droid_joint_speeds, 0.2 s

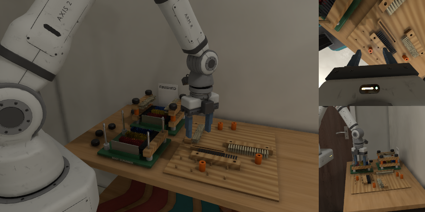R joints 15 32 115 1 33 -88, 522 -121 130, 0 1 -100, 95 -30 0, 65. Torso joints 535. Camera -41 -498 491, 66 65 -38, 69 -72 -2

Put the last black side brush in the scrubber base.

[0.29, 0.52, -0.65, 0.01, 0.13, -1.48, 0.41, 0.000]
